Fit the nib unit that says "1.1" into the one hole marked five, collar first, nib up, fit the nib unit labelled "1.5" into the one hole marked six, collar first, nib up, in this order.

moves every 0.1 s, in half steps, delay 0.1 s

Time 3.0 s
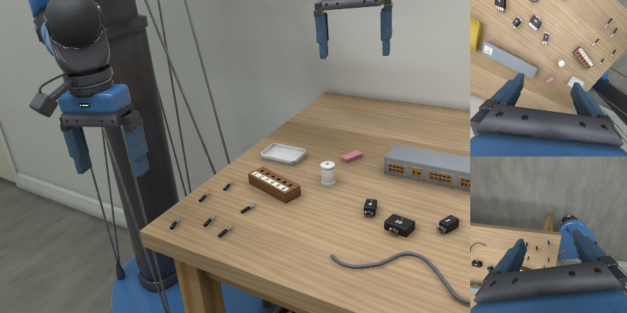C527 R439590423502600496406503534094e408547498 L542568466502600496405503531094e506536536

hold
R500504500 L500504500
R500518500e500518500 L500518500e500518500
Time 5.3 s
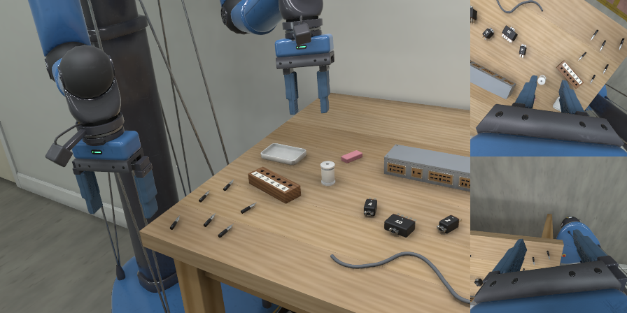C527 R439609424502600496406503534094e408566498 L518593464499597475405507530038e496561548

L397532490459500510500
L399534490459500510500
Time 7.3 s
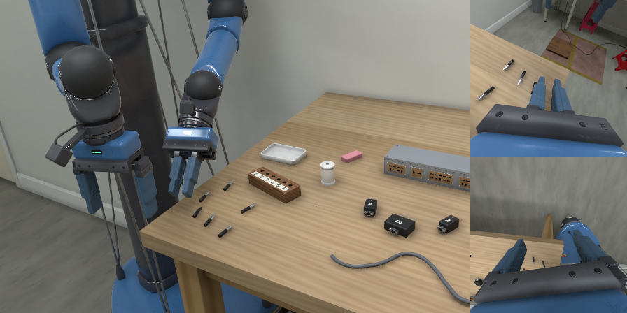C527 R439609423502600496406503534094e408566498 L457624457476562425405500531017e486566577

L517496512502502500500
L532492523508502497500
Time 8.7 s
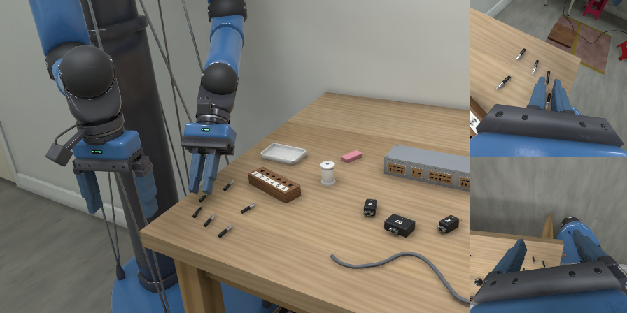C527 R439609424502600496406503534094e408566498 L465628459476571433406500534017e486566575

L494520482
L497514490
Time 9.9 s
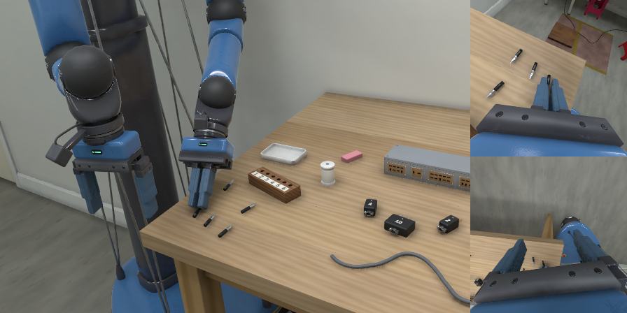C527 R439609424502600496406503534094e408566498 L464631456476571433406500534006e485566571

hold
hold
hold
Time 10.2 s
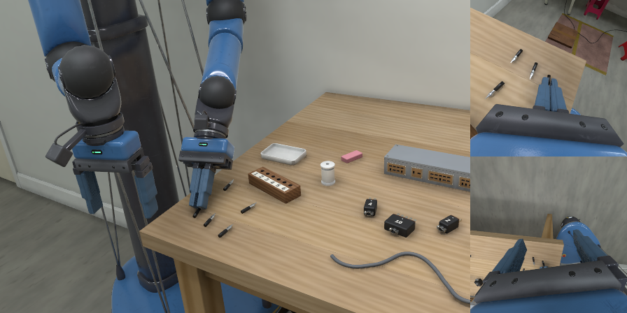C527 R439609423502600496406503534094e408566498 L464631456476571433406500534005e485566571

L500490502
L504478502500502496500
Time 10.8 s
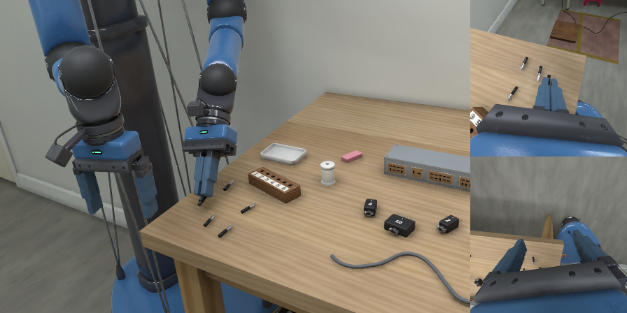C527 R439609423502600496406503534094e408566498 L469625457481572433414521547005e486566574

L541482510491548433500
L541486510493548432500
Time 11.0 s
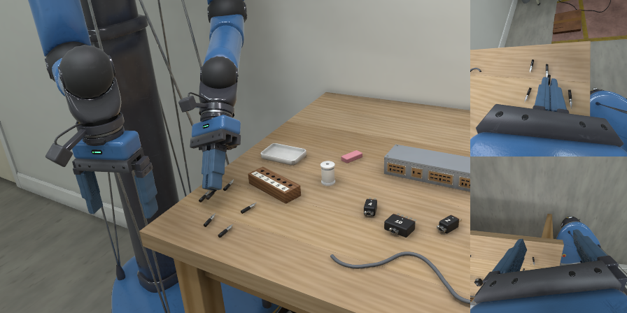C527 R439609424502600496406503534094e408566498 L475622459489573433438548562005e486566577

L541488510495546432500
L541488510497546432500
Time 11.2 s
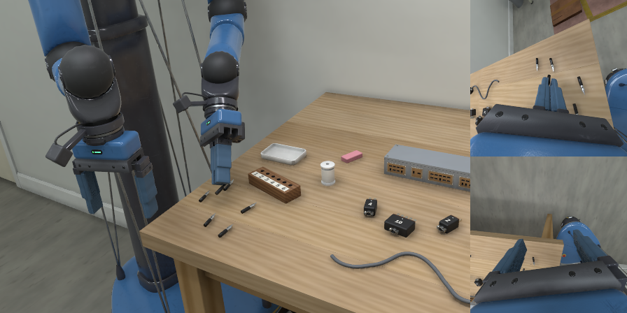C527 R439609423502600496406503534094e408566498 L478621460494573432457559568005e486566578

L539490512501548432500
L541490512505548431500
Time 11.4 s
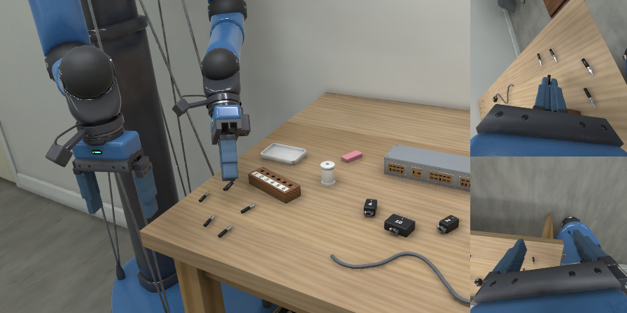C527 R439609423502600496406503534094e408566498 L484620461503574433495568574005e486566580

L541490510507548433500
L541494512509548433500
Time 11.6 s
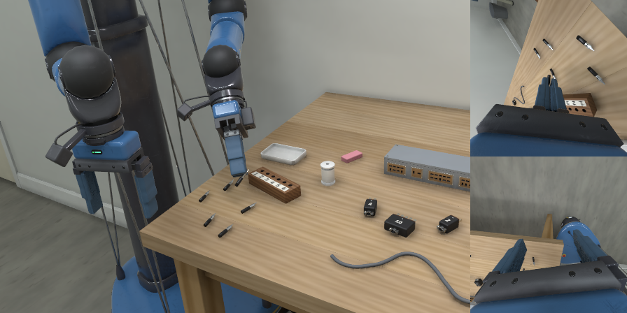C527 R439609424502600496406503534094e408566498 L487619462508574433518565574005e486566580

L541494512511546433500
L543494512515546432500
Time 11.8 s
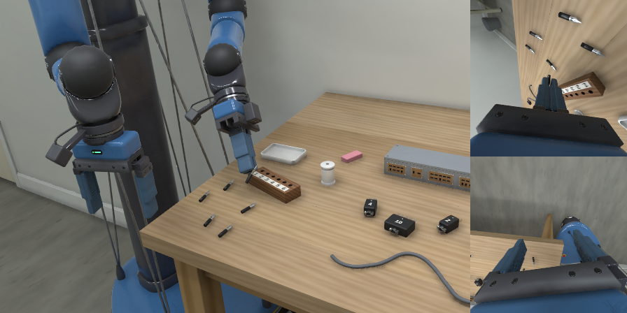C527 R439609423502600496406503534094e408566498 L493618464517573434554549568005e486566582

L543496512518546434500
L546498514520546438500
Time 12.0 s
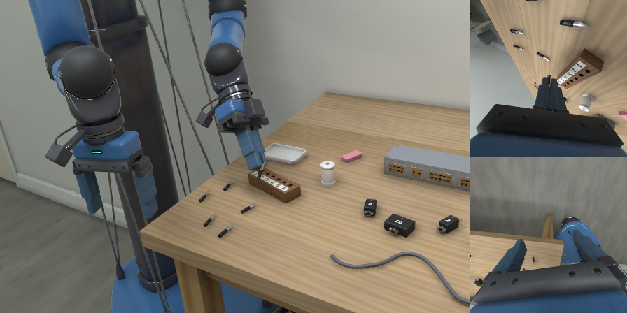C527 R439609423502600496406503534094e408566498 L497618465522573435571534562005e486566582

L546504514519538448500
L541510512514528460500
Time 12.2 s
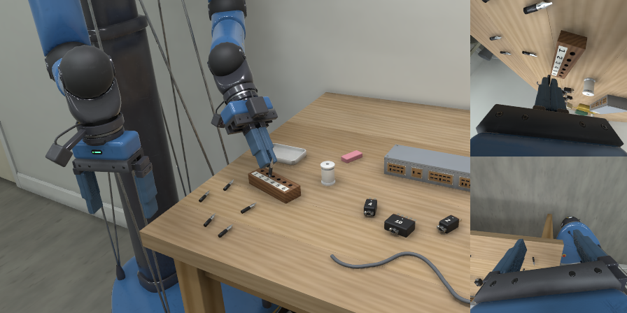C527 R439609423502600496406503534094e408566498 L502618466528572436586512550005e486566583

L525514508508516477500
L510516503
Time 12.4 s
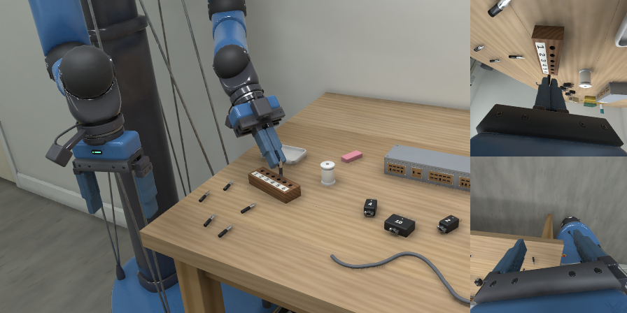C527 R439609423502600496406503534094e408566498 L506620467531571437591497542005e485566584

L502512502
hold
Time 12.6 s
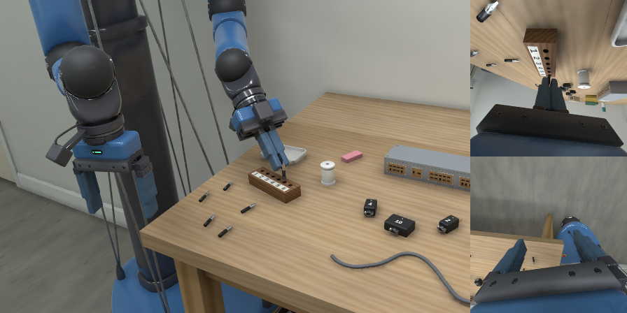C527 R439609424502600496406503534094e408566498 L507621468531571437591497542005e485566583

hold
L498498500500500500500
L498500500
L500502500
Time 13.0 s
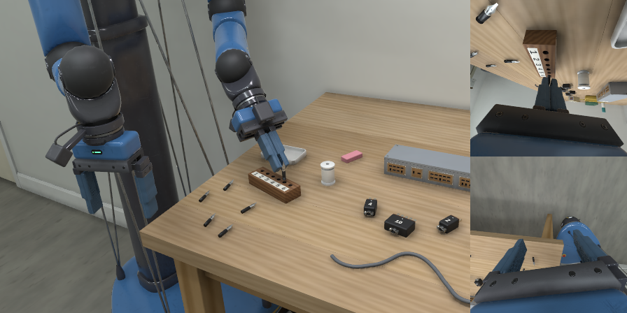C527 R439609423502600496406503534094e408566498 L506621468531571437591497542005e485566583

L500506498
L500508498
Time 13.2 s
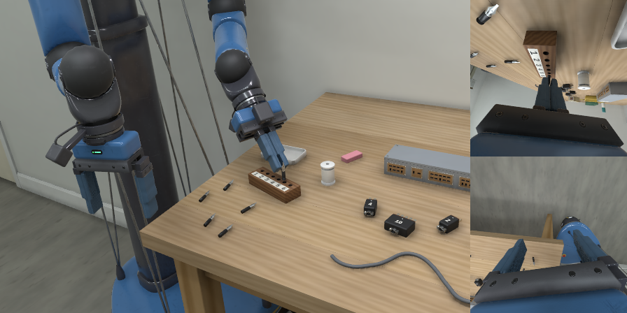C527 R439609424502600496406503534094e408566498 L506621468531571437591497542005e485566583

L500506500
L500506500
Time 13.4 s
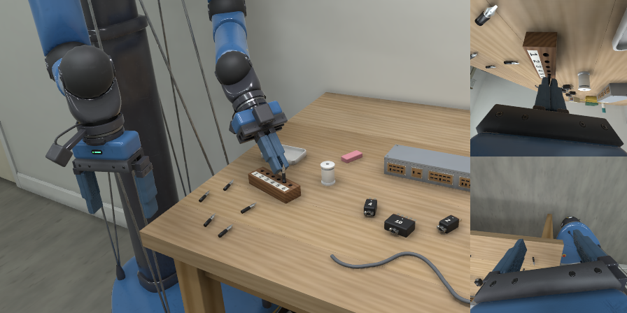C527 R439609423502600496406503534094e408566498 L506623467531571437591497542005e485566583

L500506500
hold
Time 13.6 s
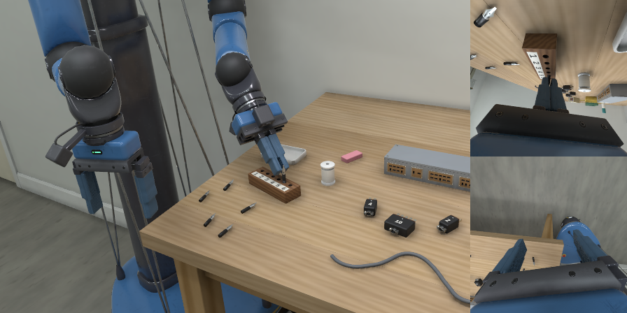C527 R439609423502600496406503534094e408566498 L506623467531571437591497542005e485566583

hold
L500500500
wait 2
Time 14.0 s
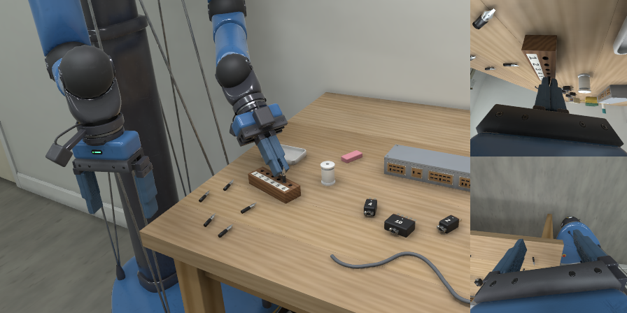C527 R439609423502600496406503534094e408566498 L506624467531571437591497542005e485566583

L500502502
L500506502
L500508500
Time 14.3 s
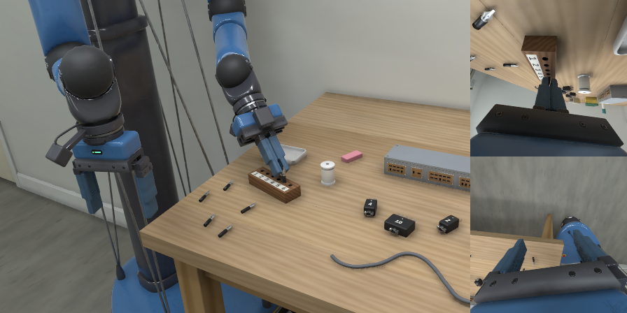C527 R439609423502600496406503534094e408566498 L506624467531571437591497542005e485566583

L500506500500500500512
hold
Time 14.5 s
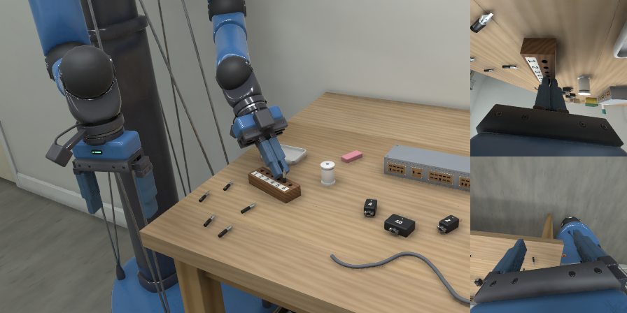C527 R439609423502600496406503534094e408566498 L506625467532571437591497542005e485566583

L500500500
hold
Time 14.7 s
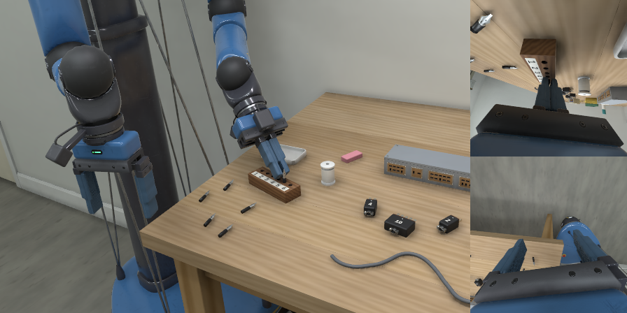C527 R439609423502600496406503534094e408566498 L506625467532571437591497542006e485566583

hold
hold
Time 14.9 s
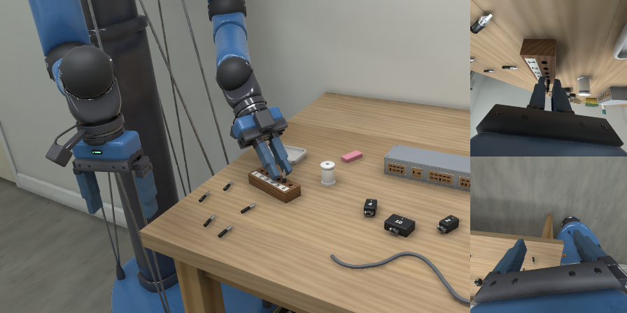C527 R439609423502600496406503534094e408566498 L506625467531571437591497542017e485566583

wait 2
L497490506
L491480515498498502500
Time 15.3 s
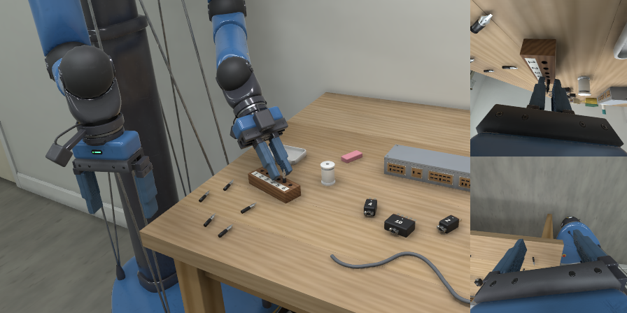C527 R439609423502600496406503534094e408566498 L506625468532571437591497542017e485566583

L484474522494488517500
L480472526489476535500
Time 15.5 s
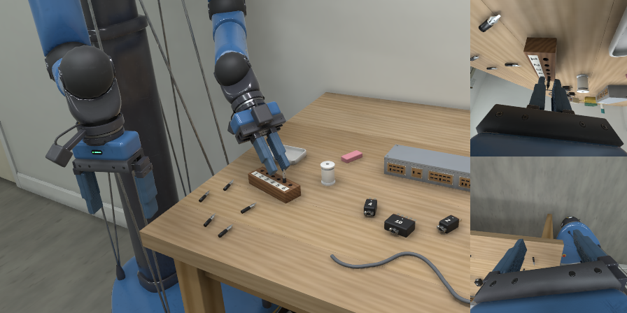C527 R439609423502600496406503534094e408566498 L505621470530571436589503545017e486566586

L478478522483466554500
L476490520482458566500
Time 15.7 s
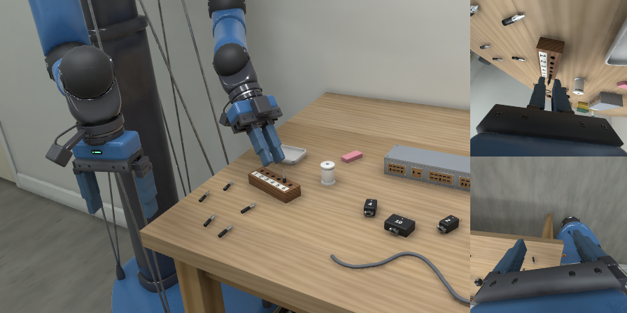C527 R439609424502600496406503534094e408566498 L502619473524573436580523555017e485565590

L474496519485454572500
L473498517487452572500
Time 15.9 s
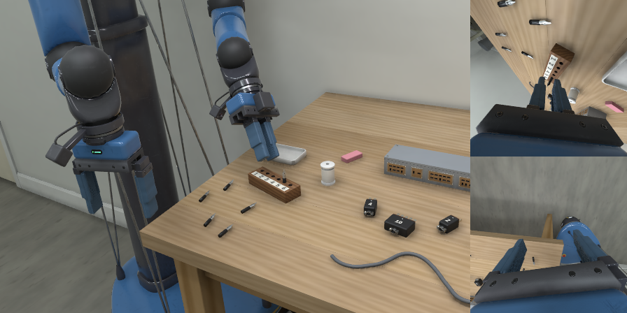C527 R439609424502600496406503534094e408566498 L499618475515574435559546566017e485565592

L475500516491452571500
L476500518495454573500
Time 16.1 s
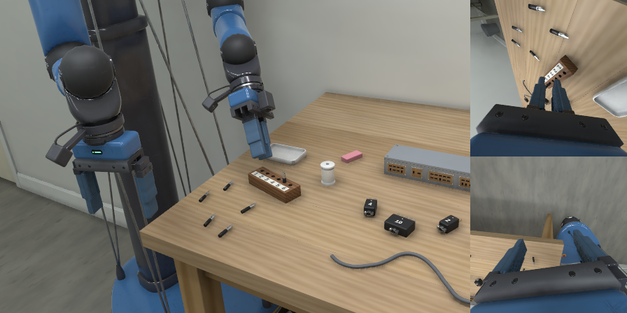C527 R439609423502600496406503534094e408566498 L497618476509575434539558571017e484565594

L476500518499454572500
L475502516503452572500
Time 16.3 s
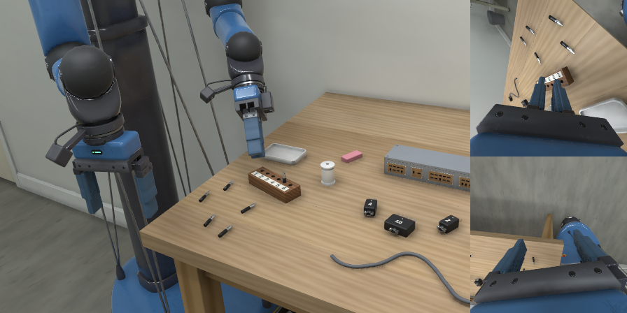C527 R439609423502600496406503534094e408566498 L494618479500575434508566575017e483564595

L475504516507452574500
L475506516509454573500
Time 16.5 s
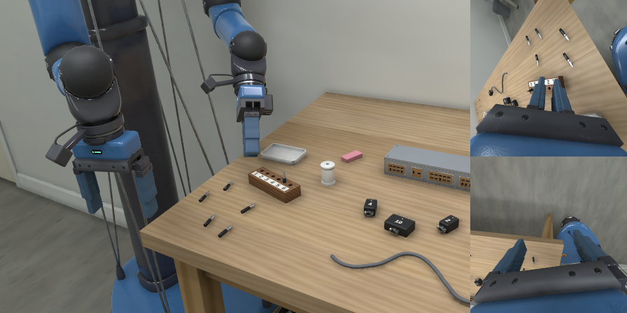C527 R439609424502600496406503534094e408566498 L492619480491575435475562575017e482564596

L473506515513454571500
L473508515517454569500
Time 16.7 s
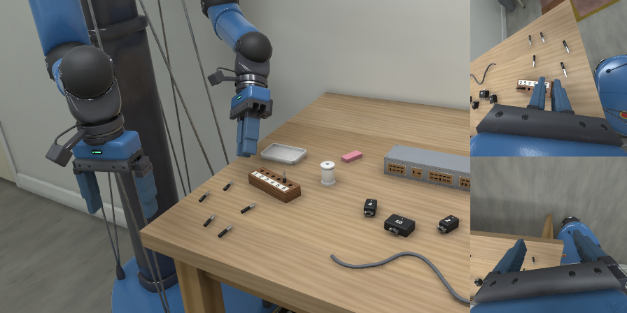C527 R439609423502600496406503534094e408566498 L488619482479574435440543568017e480564597

L477510514518458563500
L481512512519464554500
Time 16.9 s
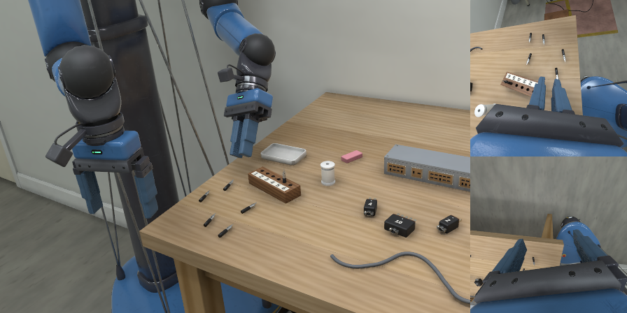C527 R439609423502600496406503534094e408566498 L486621484472572437422521558017e480564597

L485514508514476539500
L490512501508486521500
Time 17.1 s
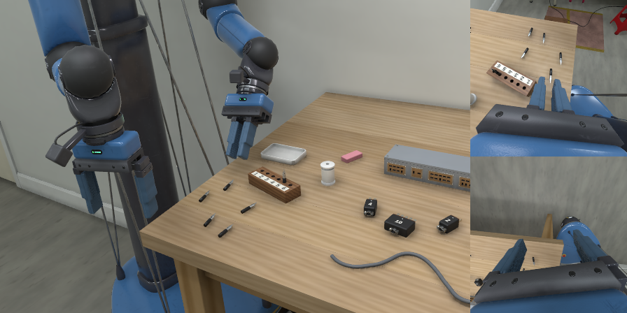C527 R439609424502600496406503534094e408566498 L484622485468571438415507552017e479564596

L496508500505494510500
hold
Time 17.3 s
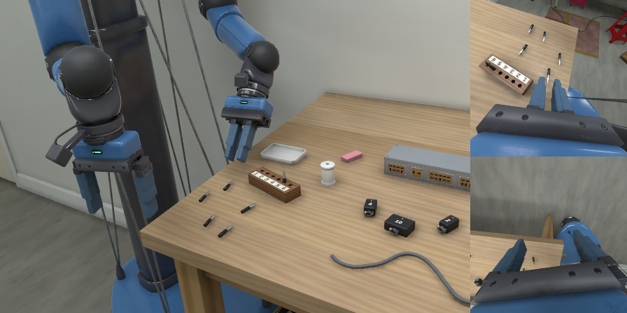C527 R439609423502600496406503534094e408566498 L483623485466571438413500548017e479564595

hold
hold
L497506494
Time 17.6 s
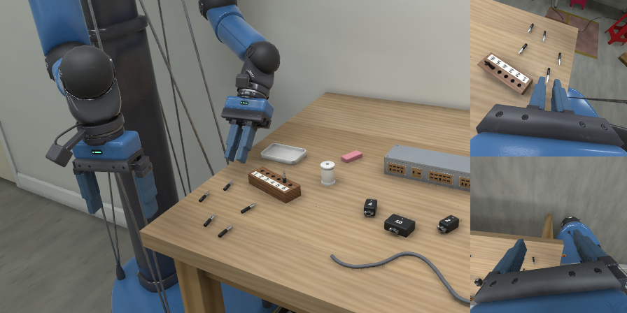C527 R439609423502600496406503534094e408566498 L483623485466571438413500548017e479564595

L493512487
L488522479
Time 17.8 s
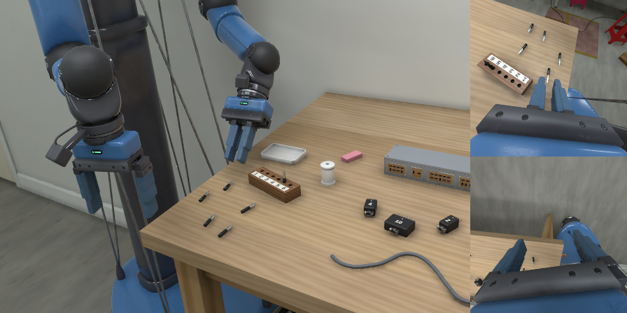C527 R439609424502600496406503534094e408566498 L483624485466571438413500549017e480564595

L485528473
L486526475
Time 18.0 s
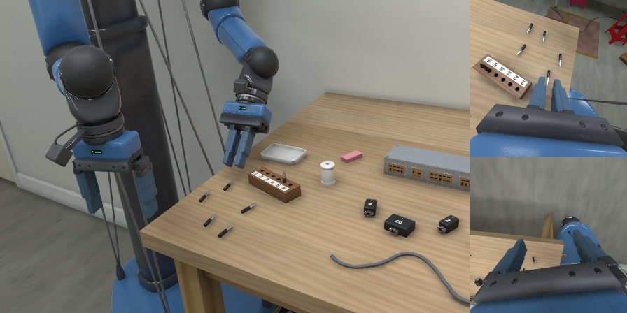C527 R439609424502600496406503534094e408566498 L481627482466571438413500549017e482565591

L490520485
L495514492
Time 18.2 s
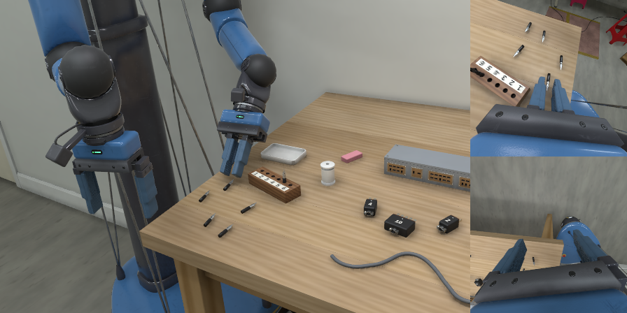C527 R439609423502600496406503534094e408566498 L480630479466571438413500549017e483565589

L498510496
hold
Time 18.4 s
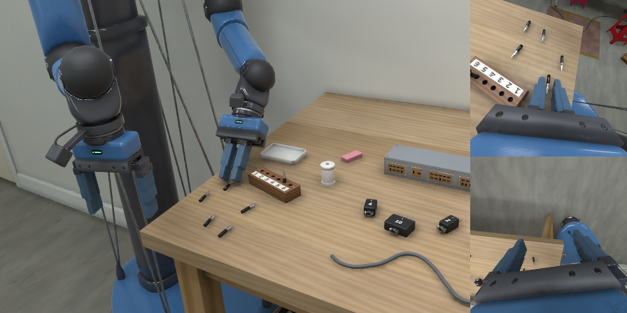C527 R439609423502600496406503534094e408566498 L479631478466571438413500549017e483565589

hold
hold
